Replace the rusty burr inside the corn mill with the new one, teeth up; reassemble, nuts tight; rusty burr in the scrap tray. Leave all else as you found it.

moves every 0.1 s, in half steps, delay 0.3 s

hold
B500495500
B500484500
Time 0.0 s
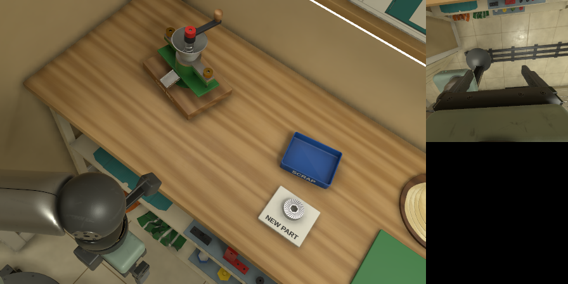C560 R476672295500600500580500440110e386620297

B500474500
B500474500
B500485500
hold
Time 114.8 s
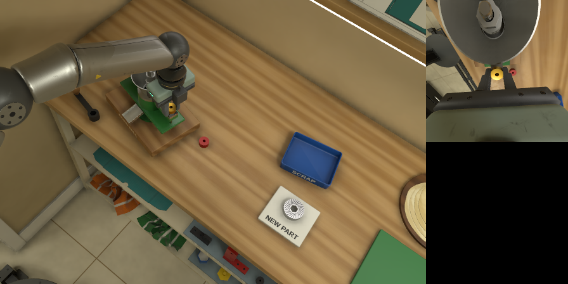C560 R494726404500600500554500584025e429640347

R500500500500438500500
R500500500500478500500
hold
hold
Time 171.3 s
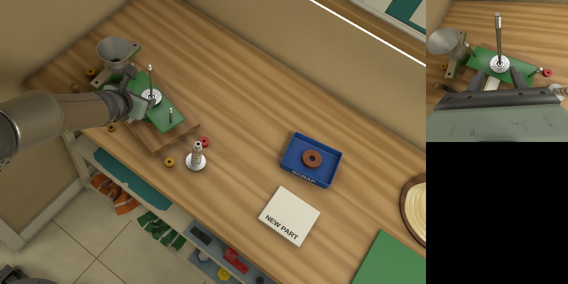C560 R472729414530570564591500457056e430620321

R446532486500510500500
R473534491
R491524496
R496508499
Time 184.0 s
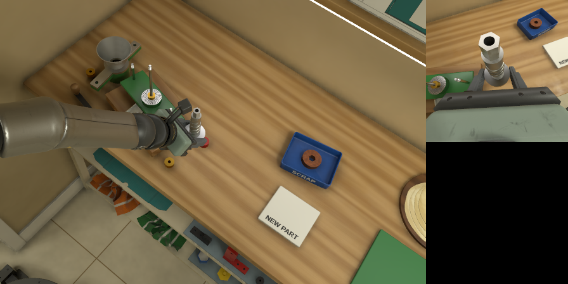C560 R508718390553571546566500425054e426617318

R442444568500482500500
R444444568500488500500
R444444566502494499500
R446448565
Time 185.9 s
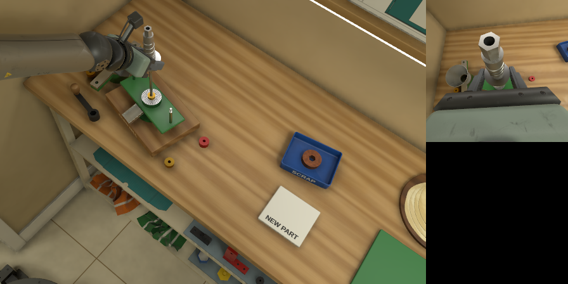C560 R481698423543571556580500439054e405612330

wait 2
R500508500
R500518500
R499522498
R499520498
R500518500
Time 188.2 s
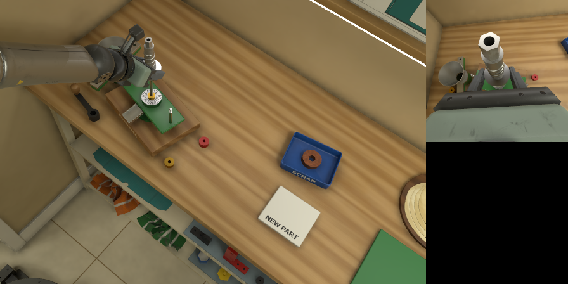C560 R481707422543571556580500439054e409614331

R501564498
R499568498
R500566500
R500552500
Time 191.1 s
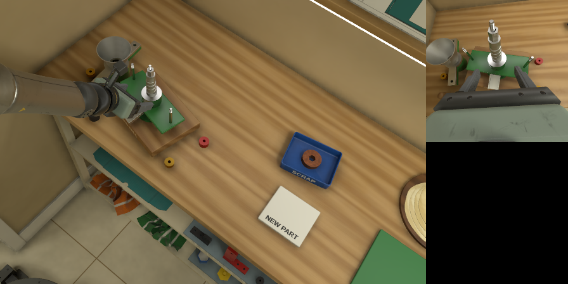C560 R470722409542571556579500439074e411612325

R452526567478496517494
R451528576477496515500
R449530579475496515493
R445530580473494516500
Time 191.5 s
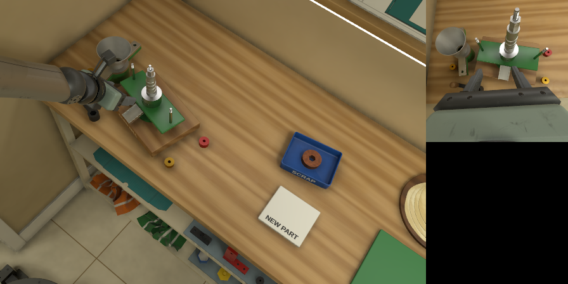C560 R460724416533582547581501442060e398615339

R447530577474494518500
R458526564479496514500
R469520546484496511500
R480510526491498507500
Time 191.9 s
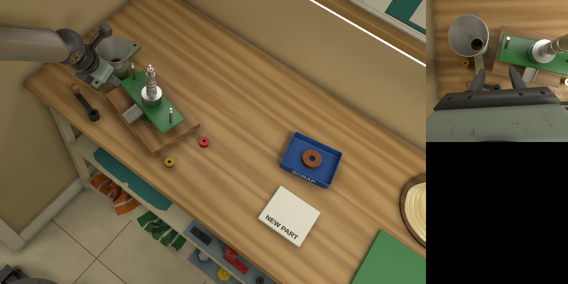C560 R447732436519594529584500445053e390629357

R491506513497500503497
R497502505
hold
hold
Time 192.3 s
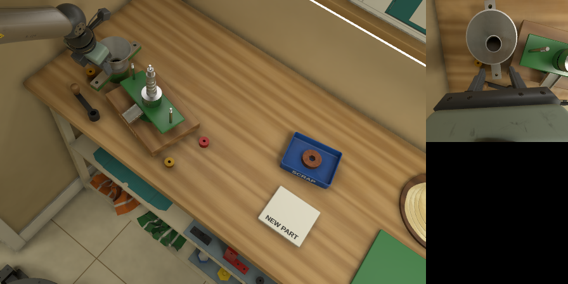C560 R442735443514597522584500446053e390636363

hold
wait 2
R504522505500498500500
R507548510
R508564514
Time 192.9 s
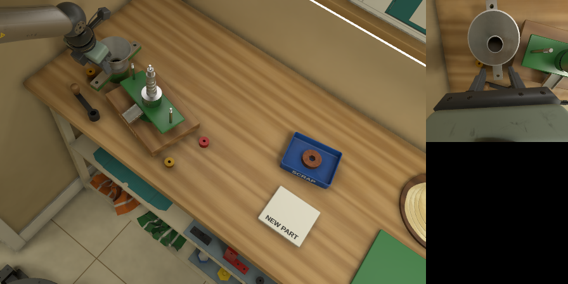C560 R442735443514597522584500446050e390636363

R510562514
R509550510
R505534509
R501518504
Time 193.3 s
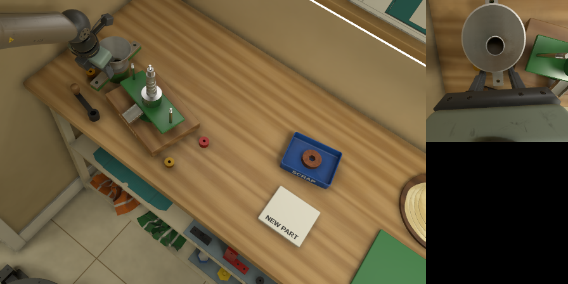C560 R444745445514597522585500447050e393644368

hold
hold
R500498500500500500460
R500500500500500500460
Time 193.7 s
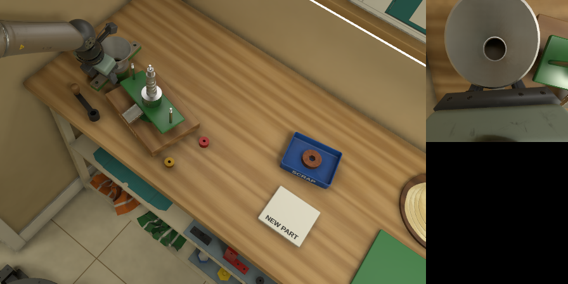C560 R445752447514597522585500447050e394647369

R500500500500500500462
hold
hold
hold
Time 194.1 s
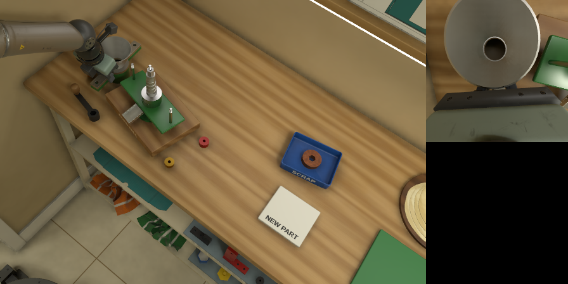C560 R445751447513597522585500447028e394647369

R500478500
R502450499
R506418498502496499500
R509398493502492499500
R519392486502486499500
R529396479501478498500
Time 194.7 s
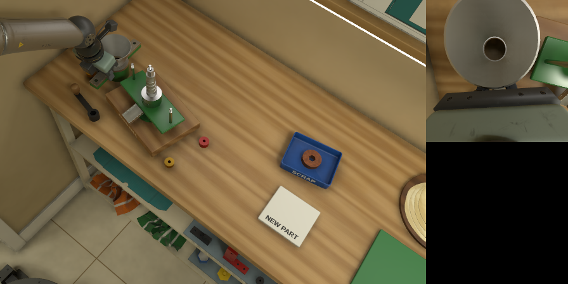C560 R445745447513597521585500447028e394643367

R539406470502468499500
R548412464502462499500
R557420457502456499500
R561428452502450499500
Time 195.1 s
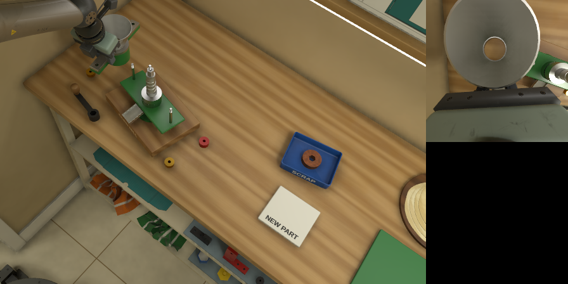C560 R450723443510597523592500460028e398632358

R565432449502448499500
R565432449502448499500
R565434449502448499500
R566434448502448499500e547508476
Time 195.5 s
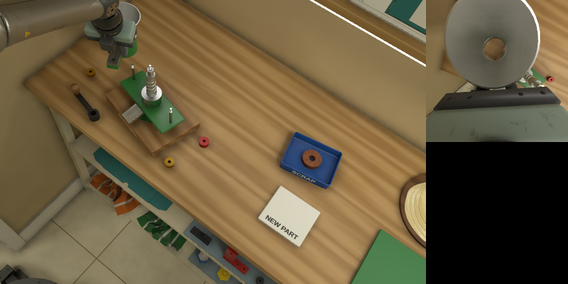C560 R464704431500597525600500500028e410626347

R566436448502450499500
R561444452502450499500
R553470458502458501500
R542500465501468502500
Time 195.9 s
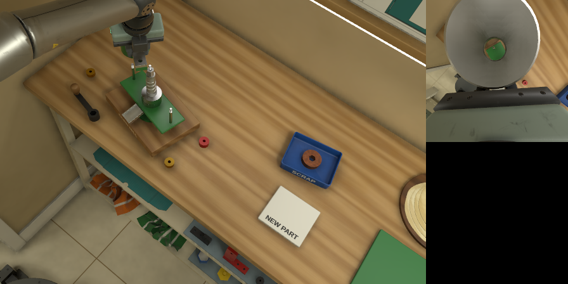C560 R478690420490597523592500540028e421628341

R524526481500480500500
R510538491502492499500
R501526498
R502508499501498502500
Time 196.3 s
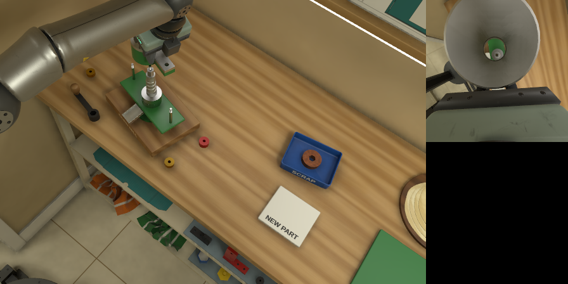C560 R487689412484597520579500562028e429633340

R500500500
R498500501502500501500
R498496501
hold
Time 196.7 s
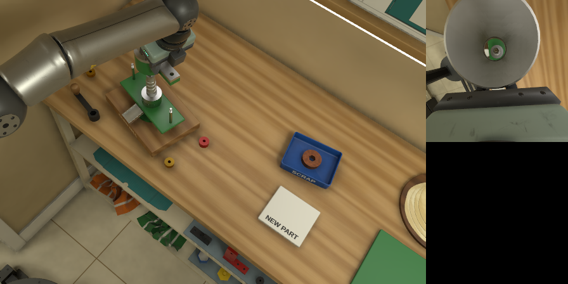C560 R488693412484597519578500563028e430634340

hold
hold
hold
R498516501
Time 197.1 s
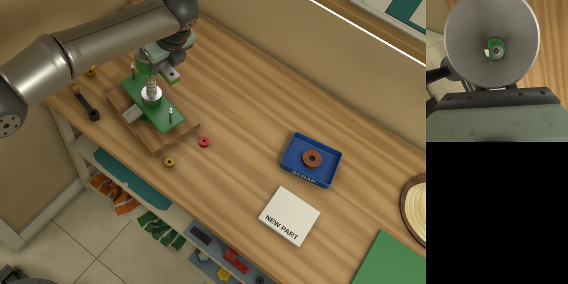C560 R488693412484597520578500563028e430633340

R498534501502500501500
R498550501
R499558498
R499564498
R500564500
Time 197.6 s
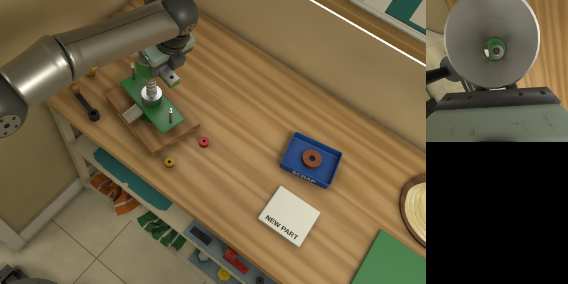C560 R488698412484597520578500563028e430634340

R500564500
R501562498
R499552498
R500534500
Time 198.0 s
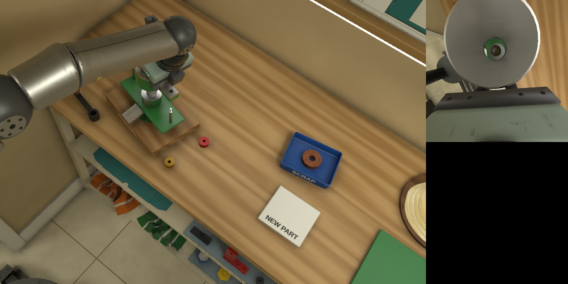C560 R488715412484597520578500563028e432636341

R500522500
R500516500
R500508500
hold
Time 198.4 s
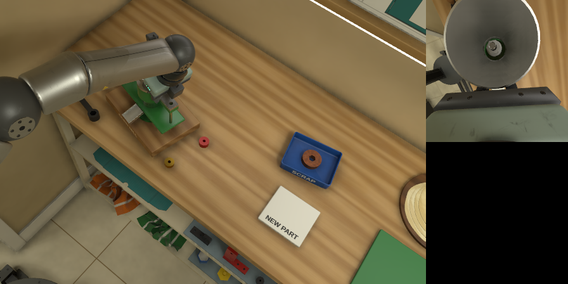C560 R488724412484597520578500563028e433639342

hold
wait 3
R498494501
hold
hold
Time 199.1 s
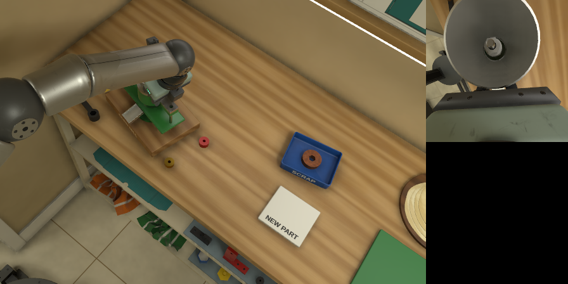C560 R488726412484597520578500563028e434640343

hold
R500504500
R500510500
R499514498
R499512498
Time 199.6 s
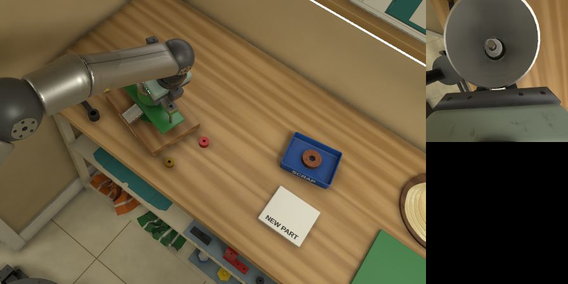C560 R488726412484597520578500563028e434640343

hold
hold
hold
R500504500
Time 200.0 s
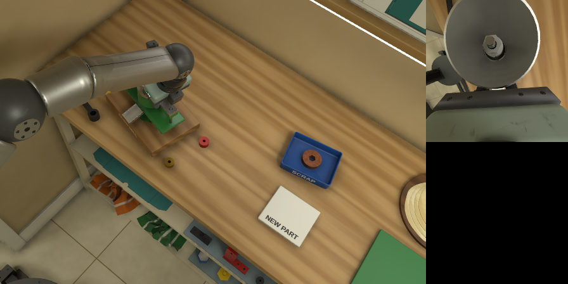C560 R488729412484597520578500563028e434641343

R500512500
hold
R500500500
hold
hold
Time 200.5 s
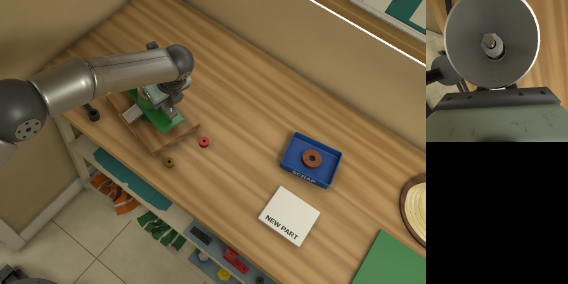C560 R488731412484597520578500563028e435641343

R500502500
R500506500
hold
R500500500500500500522
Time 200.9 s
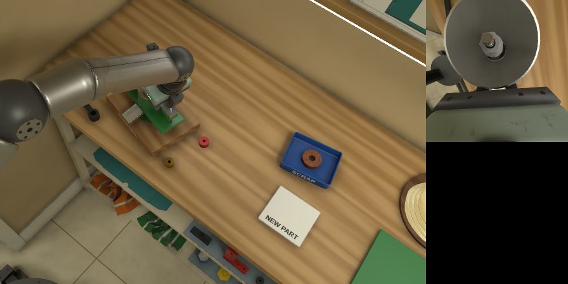C560 R488732412484597520578500563028e435642343

hold
hold
R499502498
hold
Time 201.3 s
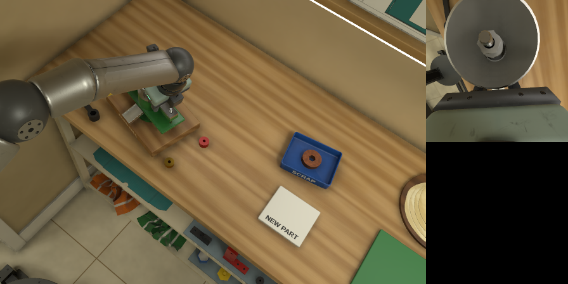C560 R488732412484597520578500563050e435642344

hold
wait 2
R503476495
R507450490
R512428484e490476488
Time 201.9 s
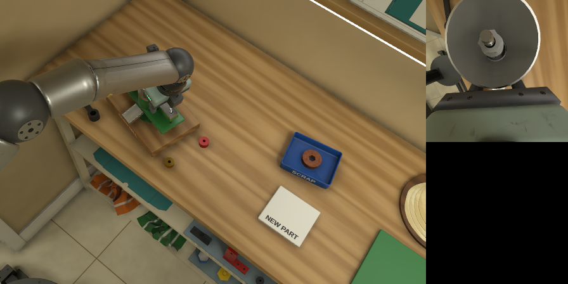C560 R488733412484597520578500563050e435642343

R514422484e490476486
R509436487500498500500e492480488
R506460484498494499497
R503496468493482496500
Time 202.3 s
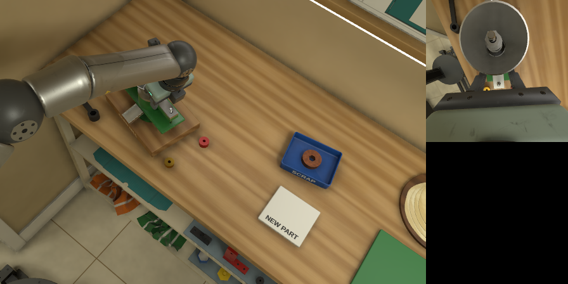C560 R490721409484597520578500563050e433637341

R506522448489468491497
R511538428487456485500
R512550418487448483500
R513564420489450482500
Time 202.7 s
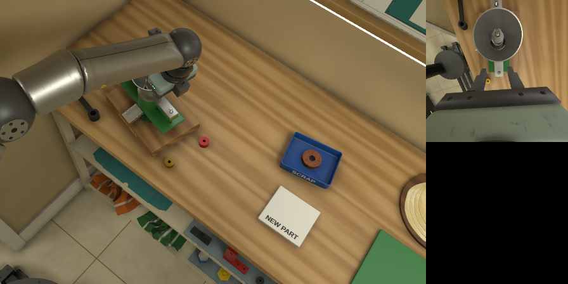C560 R491716401485598514568500573044e432634338

R513574434491458484496
R507584452494470487500
R505586467497480490500
R503572482498490494500
